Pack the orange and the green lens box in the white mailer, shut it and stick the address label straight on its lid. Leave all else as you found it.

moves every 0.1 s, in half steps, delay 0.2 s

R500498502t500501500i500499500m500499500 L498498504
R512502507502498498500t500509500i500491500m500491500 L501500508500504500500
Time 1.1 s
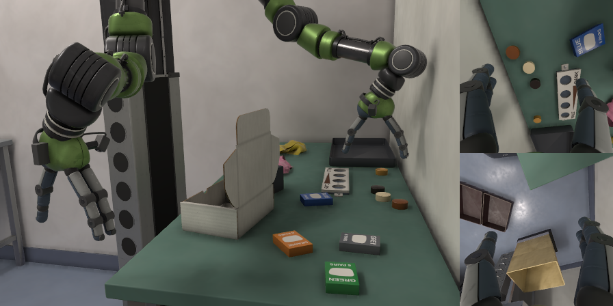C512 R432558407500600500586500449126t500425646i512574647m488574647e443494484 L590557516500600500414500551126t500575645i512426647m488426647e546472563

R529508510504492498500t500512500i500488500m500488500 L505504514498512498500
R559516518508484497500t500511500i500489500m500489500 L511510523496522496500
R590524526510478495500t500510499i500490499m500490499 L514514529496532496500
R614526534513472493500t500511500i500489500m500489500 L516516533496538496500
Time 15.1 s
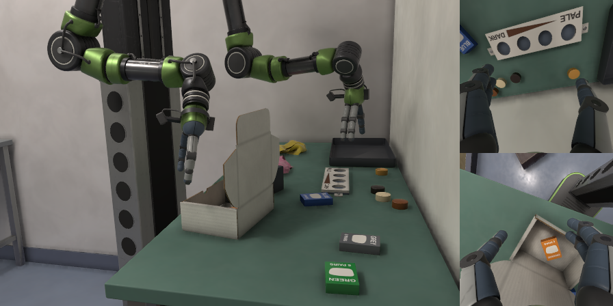C512 R469557478477597494488503599096t500443646i512556647m488556647e400487528 L590552566503600497559501581126t500575645i512426647m488426647e507498602

R522462373478516527500 L431444566509534493500
R531456370478514527500 L431442566511534491500
R535452370480512523500 L442446556509528493500
R541452370483510521500 L455456543506522494500
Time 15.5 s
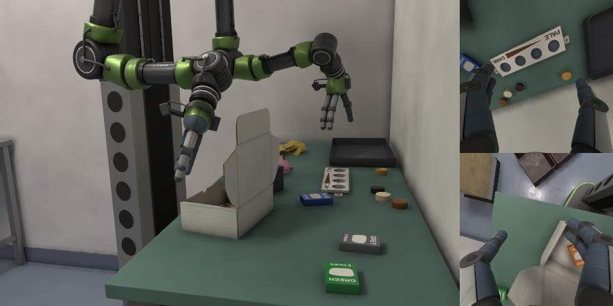C512 R471552459462592487497513599096t500443646i512556647m488556647e417494527 L580543576507600501573494568126t500575645i512426647m488426647e492498612

R547458373485510517500 L474472526504514496500
R557466373487508513500
R570480378490508505500
R582494385492506497500
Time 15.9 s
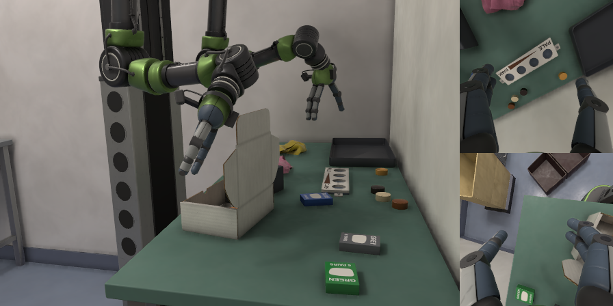C512 R478545438452586482501521598096t500443646i512556647m488556647e436498517 L574538582510599503579490560126t500575645i512426647m488426647e484497617

R591510398497504490500
R598524408499502484500
R605534423501500478500
R610544437504500472500
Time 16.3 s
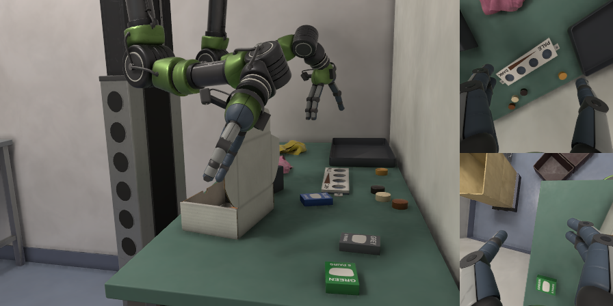C512 R492546420454587481504524597096t500443646i512556647m488556647e453497504 L575538582510599504579490560126t500575645i512426647m488426647e484497617

R615550452506502468500
R619554466510502465500
R622556480513504463500
R623558494515506461500
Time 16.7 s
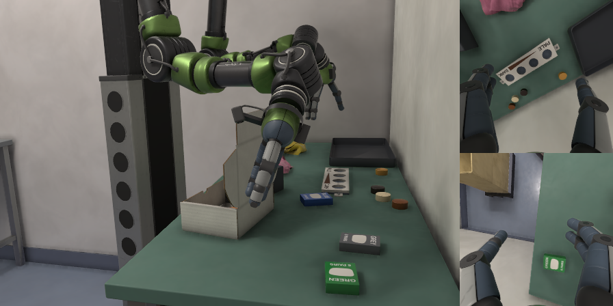C512 R511554411468593485509519598096t500443646i512556647m488556647e465493493 L574538582510599504579490560126t500575645i512426647m488426647e484497617

R622556508517508459500
R617554520517510459500
R597542522516510465500
R571530521512508473500
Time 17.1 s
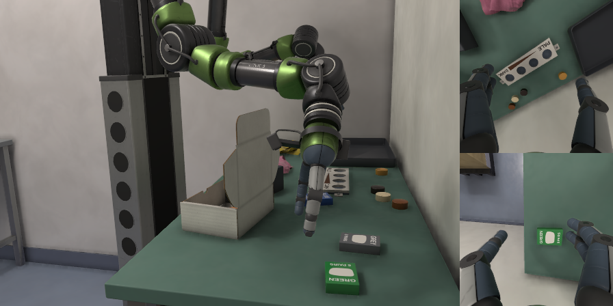C512 R532564412488599494515508598096t500443646i512556647m488556647e476488485 L574538582510599504579490560126t500575645i512426647m488426647e484497617

R541516515507506482500
hold
hold
hold
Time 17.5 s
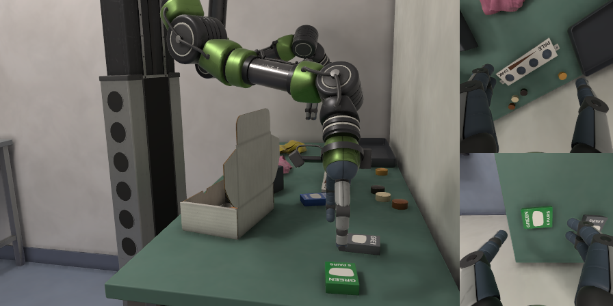C512 R541568414500600500520501598096t500443646i512556647m488556647e480485483 L575538582510599504579490560126t500575645i512426647m488426647e484497617

hold
R498500502 L498500502
R498510502e502508498 L498510502e502512498
R498526502e504524498 L498526502e502528498
R498540502e504540498 L498542502e502544498
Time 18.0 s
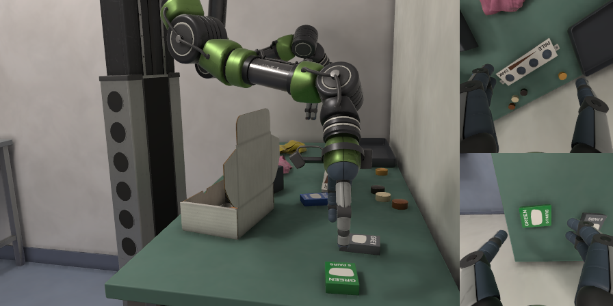C512 R541568414500600500520500598096t500443646i512556647m488556647e480485483 L574538582510599504579490560126t500575645i512426647m488426647e484497617

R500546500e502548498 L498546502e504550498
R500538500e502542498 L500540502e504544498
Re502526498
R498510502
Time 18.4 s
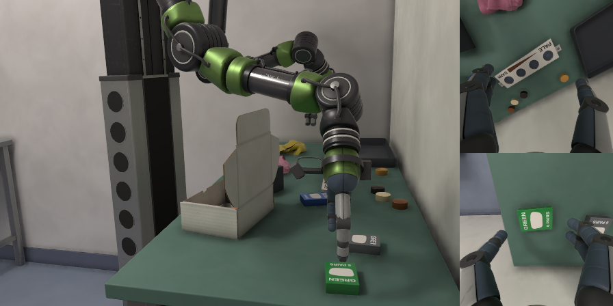C512 R541575414500600500520500598096t500443646i512556647m488556647e480492483 L574544582510599504579490560126t500575645i512426647m488426647e484504617

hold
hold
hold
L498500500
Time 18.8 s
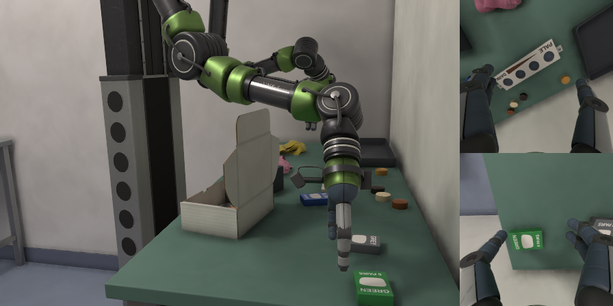C512 R541577414500600500520500598096t500443646i512556647m488556647e480494483 L575546582510599504579490560126t500575645i512426647m488426647e484505617

L498500500
R502498498500500498500
R507498492498500494500
R517500483497500484500
R528504470494500474500
R537508462492500465500
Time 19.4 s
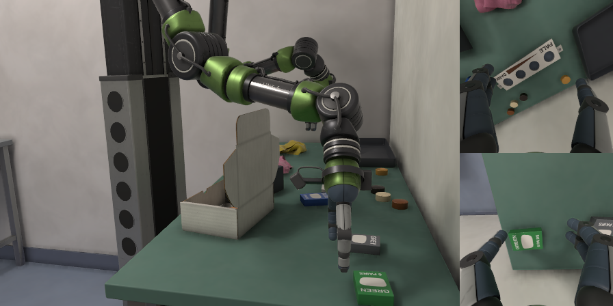C512 R542577414502600499520500598096t500443646i512556647m488556647e480494482 L574547582510599504579490560126t500575645i512426647m488426647e484505617

R539512456493500461500
R534522464494500466500
R526532474496500474500
R515542485
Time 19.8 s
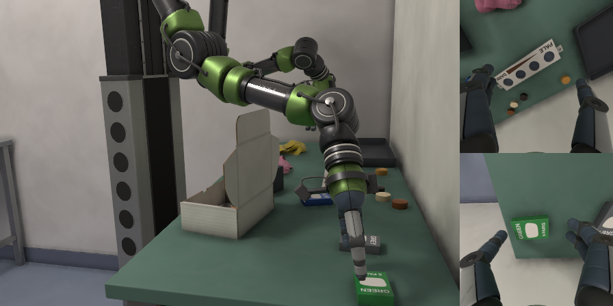C512 R548579408520598496520500598096t500443646i512556647m488556647e480493480 L574546582510599504579490560126t500575645i512426647m488426647e484505617

R506544494i500499500m500499500
R502538498t500505500i500495500m500495500
R498530502
R498518504i500495500m500495500
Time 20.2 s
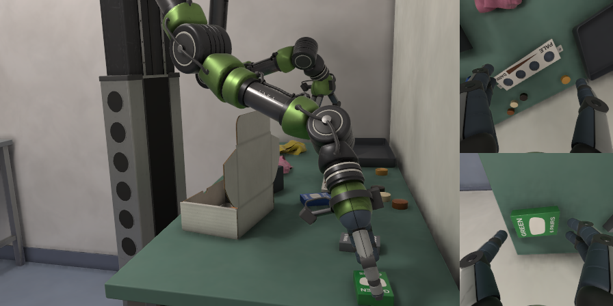C512 R551585405528596495520499598096t500443646i512556647m488555647e484488475 L574546582510599504579490560126t500575645i512426647m488426647e484505617

Rt500505500i500495500m500495500
Rt500505500i500495500m500495500
Rt500505500i500495500m500495500
Rt500505500i500495500m500495500
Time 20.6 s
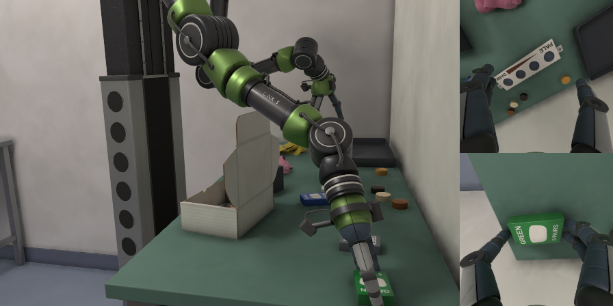C512 R551589405528596495520499598084t500449646i512550646m488549646e486486473 L574547582510599504579490560126t500575645i512426647m488426647e484505617

Rt500505500i500495500m500495500
Rt500500499i500495500m500499500
Rt500501500i500499500
R498490500t500504500i500497500m500497500
R498480500498500500500t500509500i500495500m500494500
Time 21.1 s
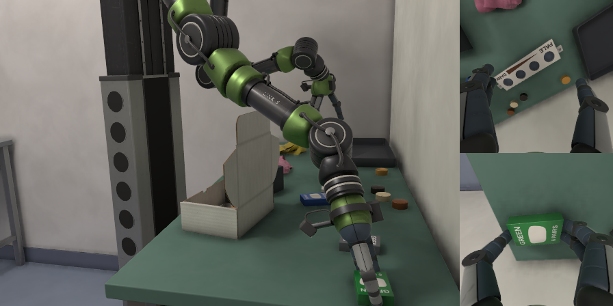C512 R551589405528596495520499598076t500453645i512545646m488545646e486486473 L574547582510599504579490560126t500575645i512426647m488426647e484505617

R498460500t500511500i500493500m500492500
R498442502t500509500
R498434504t500510500i500492500m500491500
R498442504
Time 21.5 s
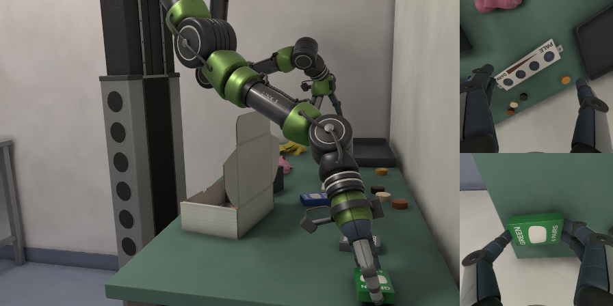C512 R552585404528596494520500598073t500455645i512545646m488545647e482490476 L574547582510599504579490560126t500575645i512426647m488426647e484505617

R498458504
hold
hold
hold
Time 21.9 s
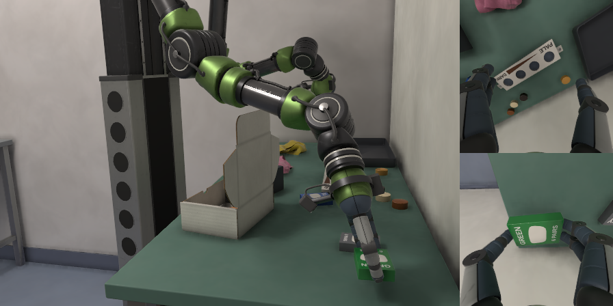C512 R551577405528596494520500598073t500455646i512545646m488545647e479493480 L574546582510599504579490560126t500575645i512426647m488426647e484505617

hold
hold
B497498498
B489493493
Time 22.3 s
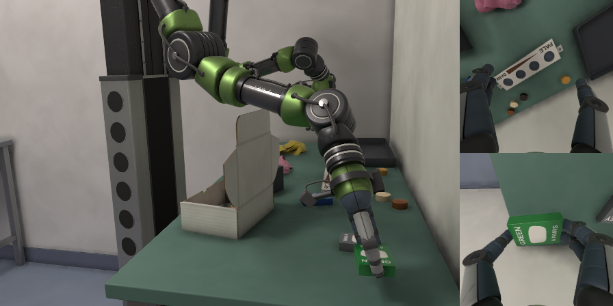C512 R551576405528596494520500598073t500455646i512545646m488545647e479493480 L574547582510599504579490560126t500575645i512426647m488426647e484505617

B478486487
B467480480
B458475475
B452471471
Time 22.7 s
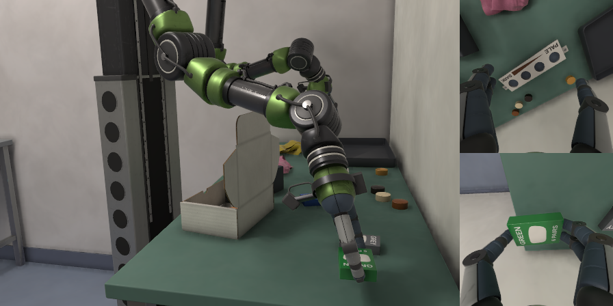C512 R536577401527596493524500597073t500455646i512545646m488545647e465494479 L566547578509600503582491557126t500575645i512426647m488426647e475505616

R494496500500500498500 B448468468
B447467467
B448468468
B451471470
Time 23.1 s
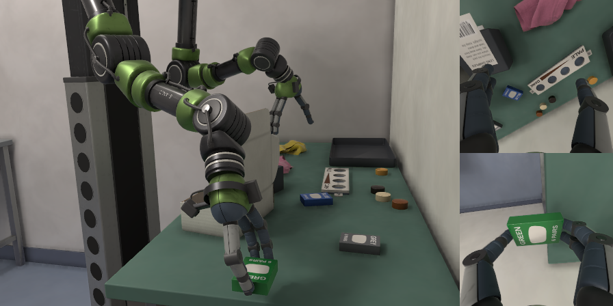C512 R492576394528596491533500594073t500455646i512545646m488545647e430494478 L538546567510599502587490549126t500575645i512426647m488426647e453505614

B456474473
B464478478
B474484484
B485491490
